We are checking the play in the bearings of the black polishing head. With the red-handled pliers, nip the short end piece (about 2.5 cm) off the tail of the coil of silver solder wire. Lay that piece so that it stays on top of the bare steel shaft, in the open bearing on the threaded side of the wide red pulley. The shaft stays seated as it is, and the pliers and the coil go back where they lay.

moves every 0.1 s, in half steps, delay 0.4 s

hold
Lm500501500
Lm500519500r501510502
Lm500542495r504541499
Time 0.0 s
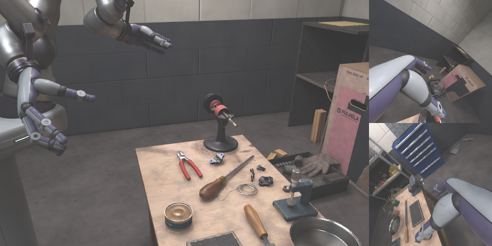C525 R443566395589545496477539411106t516488636i528615637m506616638r482616634 L481551521590542508514488402106t517512636i528385637m506384638r482384634

Lm500565476r506569479
Li500501500m500560461r505570459
Lr503543463
hold
Lm500504494r500505490
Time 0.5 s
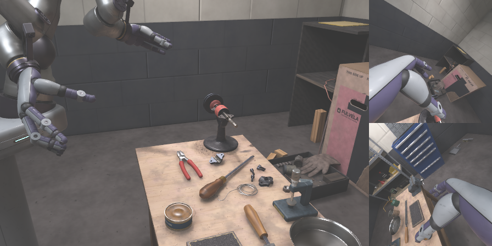C525 R443566395589545496477539411106t516488636i528615637m505616638r482616634 L481551521590542508515488402096t517512636i528385637m505414636r485409636

Li500501500r500503491
L504506496501504501500t500494501i499509501
L514514488503508506500t500489501i499514501
L524526476506514511500t500487501i499514501r500501499
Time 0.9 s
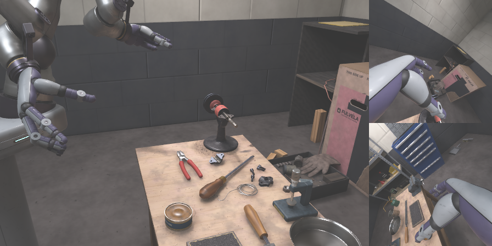C525 R443566395589545496477539411106t516488636i528615637m505616638r482616634 L481551521590542508515488402071t517512636i528386637m506463600r489466596

L534536466508522515500t500488500i499510500
L541542461509526517500t500496500i500504500
L541544461511528518500t500495500i500502500
L540548458509528519500t500495500i500504500m500500499r500500499
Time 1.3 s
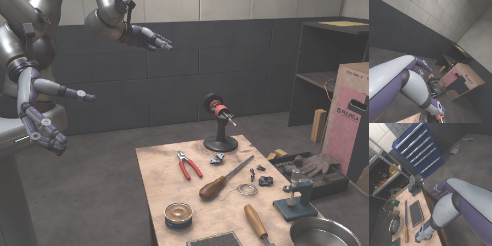C525 R443566395589545496477539411106t516488636i528615637m505616638r482616634 L483553519589544505511490401058t517504637i527397638m506464599r489469588

L539550457509528519500t500485500i499513500m500501496r500501496
L535550456511530518500t500498500i500502500m500500499r500500499
L530552457511530518500t500503500i501497500m500500501r500500501
L525554458511530518500
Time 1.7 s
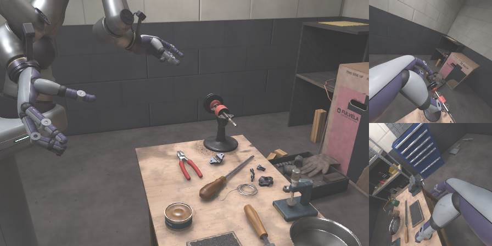C525 R443566395589545496477539411106t516488636i528615637m505616638r482616634 L491563510583556492492498400046t517496637i527403638m506464599r489469588

L525556455511530518500
L520556456509528517500
L519558458509528517500
L515560460509530517500
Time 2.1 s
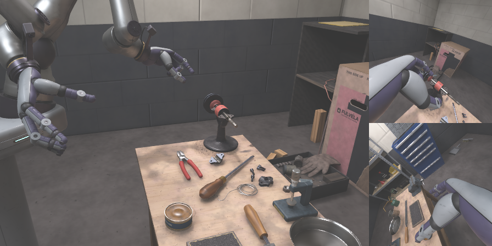C525 R443566395589545496477539411106t516488636i528615637m505616638r482616634 L498574500571568480471503404040t517492637i526407639m505464598r489470587

L509558460509530517500
L504560460509530517500
L501560460509530517500
L499560462508530515500
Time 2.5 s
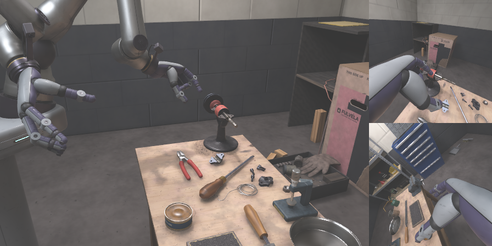C525 R443566395589545496476539411106t516488636i528615637m505616638r482616634 L502588490556578472451505413043t517494637i526405638m506464598r489470588

L499562462509530514500
L499564462509530514500
L499568459508530515500
L498572469508524512500
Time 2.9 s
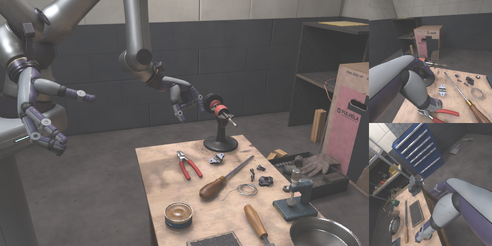C525 R443566395589545496477539411106t516488636i528615637m505616638r482616634 L503601481539586467432503427043t517494637i526405638m506464598r489470588

L500574479506516508500
L499564489502508504500
L498550496
L500528500500500500500
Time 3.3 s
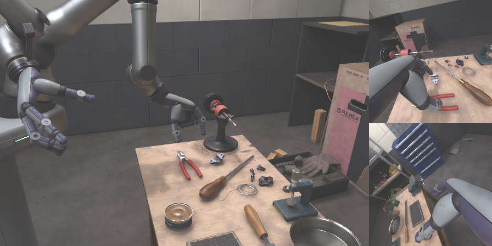C525 R443566395589545496477539411106t516488636i528615637m505616638r482616634 L502616473522591466417499444043t517494637i526405638m506464598r489470588

hold
L500500500
L500500500
hold
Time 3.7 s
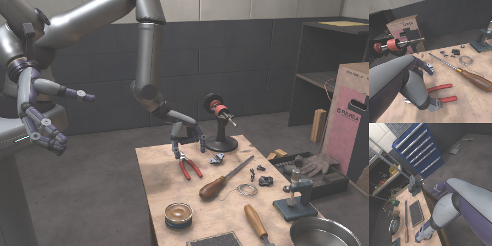C525 R443566395589545496477539411106t516488636i528615637m505616638r482616634 L501629471517593466414497449043t517494637i526405638m506464598r489470588

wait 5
L499512489500502500500
L499524477
L500532473500502500500
L500534476500502500500
L499532483
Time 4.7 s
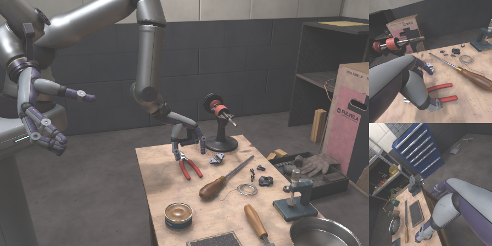C525 R443566395589545496477539411106t516488636i528615637m506616638r482616634 L501629471517593466414497449043t517494637i526405638m506464598r489470588

L500528492
L500526497
L499524501
L500514503
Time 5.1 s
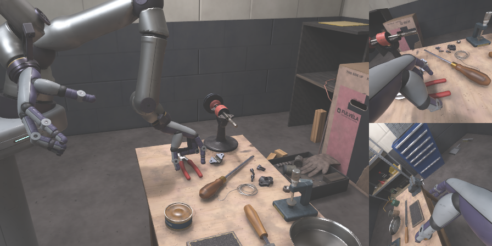C525 R443566395589545496476539411106t516488636i528615637m505616638r482616634 L501636465516593466413497450043t517494637i526405638m506464598r489470588

Lt499499500
hold
hold
L500502497501498499500i500499500
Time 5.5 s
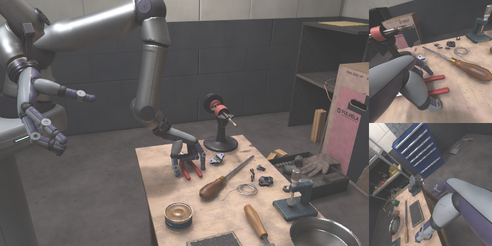C525 R443566395589545496477539411106t516488636i528615637m505616638r482616634 L501641465516593466413497450044t518495637i526405638m506464598r489470588

L500498497501494499500t498497500i500501498
Lt499495495i500504493
Lt500495493i500505491
L500500500500500500500t500495490i500505490
Lt500497492i500505490
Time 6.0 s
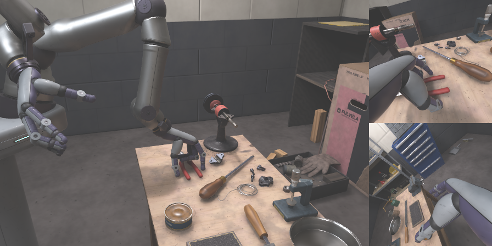C525 R443566395589545496477539411106t516488636i528615637m506616638r482616634 L501641465516593466414497449044t517495637i527404638m505464598r489470588

Lt500495489i500505490
Lt501494490i500505490
Lt500494492i500504491
Lt500495495i500504494
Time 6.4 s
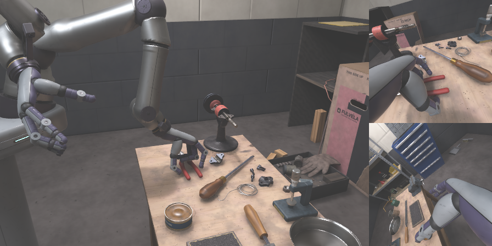C525 R443566395589545496477539411106t516488636i528615637m506616638r482616634 L501641465517593467415497448034t517488629i526411628m506464598r489470588

Lt500496497i500504497
Lt500495498i500504499
Lt500496498i500505500
Lt500496498i500505500
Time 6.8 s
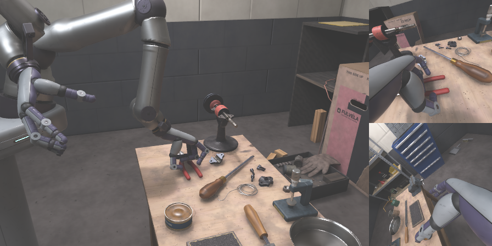C525 R443566395589545496477539411106t516488636i528615637m505616638r482616634 L501641465517593467415497448024t517481617i526417616m505464598r489470588

Lt500496498i500505500
Lt500496499i500505500
Lt500496499i500505500
Lt500496499i500505500
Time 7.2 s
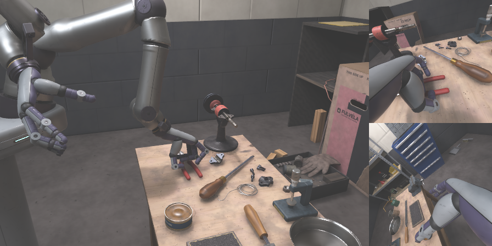C525 R443566395589545496477539411106t516488636i528615637m505616638r482616634 L501641465517593467415497448016t517475615i526422614m506464598r489470588

Li500505500
Lt500497500i500505500
Lt500497500i500505500
Lt500497500i500505500
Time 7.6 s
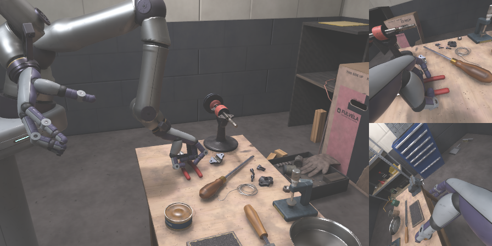C525 R443566395589545496477539411106t516488636i528615637m506616638r482616634 L501641465517593467415497448008t517471613i525428614m506464598r489470588

Lt500497500i500505500
Lt500497500i500505500
Lt500497500i500505500
Lt500496500i500505500
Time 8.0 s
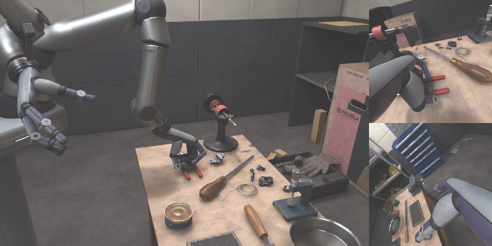C525 R443566395589545496477539411106t516488636i528615637m505616638r482616634 L501641465517593467415497448001t517467613i524435614m506464598r489470588

Lt500496500i500505500
Lt500496500
Lt500496500
Lt500496500
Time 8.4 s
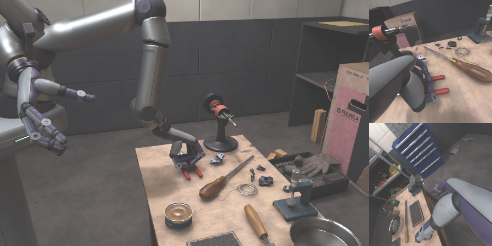C525 R443566395589545496477539411106t516488636i528615637m505616638r482616634 L501641465517593467415497448000t517463613i524441614m505464598r489470588

Lt500496500
Lt500496500
L496500502500508500500
L490500502500516500500t500497499
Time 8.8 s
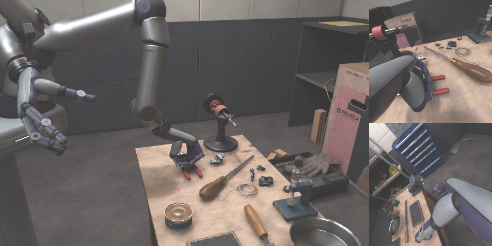C525 R443566395589545496477539411106t516488636i528615637m506616638r482616634 L501641465517593467415497448000t517458613i523445614m505464598r489470588

L485500505500522500500t500500498i500503498m500500498r500500498
L479500505500526500500m500502496r500501496
L479500505500530500500m500502495r500502495
L479500505500532500500m500502495r500501495
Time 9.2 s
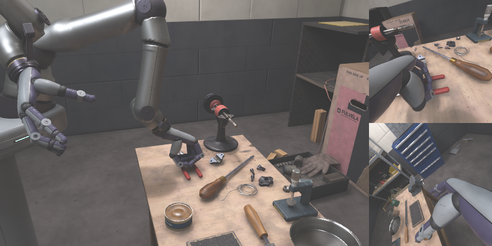C525 R443566395589545496477539411106t516488636i528615637m506616638r482616634 L501641465516593466413497450000t517456614i523444615m505464598r489470588

L479500508500530500500m500501495r500501496
L478500510500530500500m500501496r500500496
L478500512499530501500t501498499m500501497r500500497
L478500512497530500500
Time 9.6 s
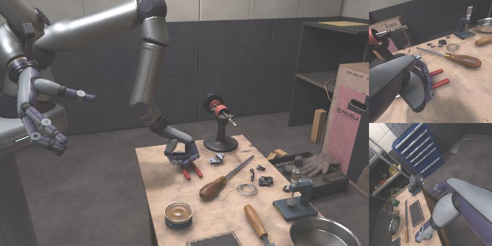C525 R443566395589545496477539411106t516488636i528615637m506616638r482616634 L496641466508593464405497470000t517457613i523445614m506466594r489471584

L479500514499530499500m500500499r500500499
L481500515500530500500
L482500516499530501500
L482498516499530501500
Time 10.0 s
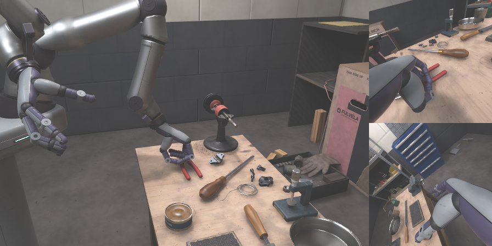C525 R443566395589545496477539411106t516488636i528615637m506616638r482616634 L491641468500593463400497493000t517457613i523445614m505467589r489471579

L485498513500524500500
L489500509500516500500t500499500
L493502505t500504507i500495507m500499502r500500502
L499500501t502517516i502477518m500498507r500499506
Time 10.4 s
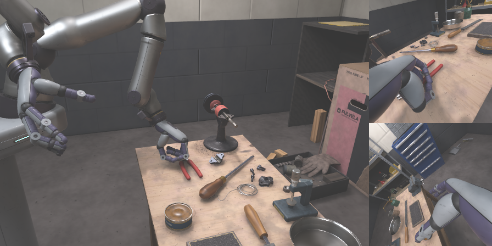C525 R443566395589545496477539411106t516488636i528615637m505616638r482616634 L486641471491593464401497516000t517457613i523445614m505467589r489471579

Lt500530520i503463521m500497509r500498509
Lt499528515
Lt499519508i502481506m500499504
Lt499509502
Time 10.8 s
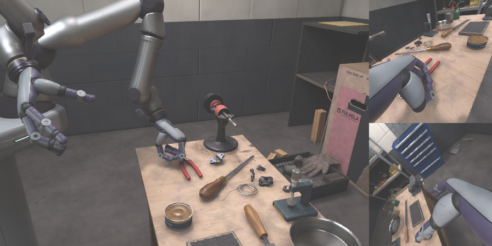C525 R443566395589545496477539411106t516488636i528615637m506616638r482616634 L484641473488593465403497525000t517459616i523443618m506466590r489471580

Li501494501m500500501
hold
Li500496499
Li500496499
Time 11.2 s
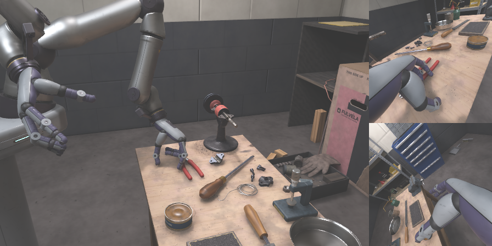C525 R443566395589545496477539411106t516488636i528615637m506616638r482616634 L484641473488593465403497525036t517490635i526410636m505464598r489469588

hold
hold
L497482497
L494464495i500499500
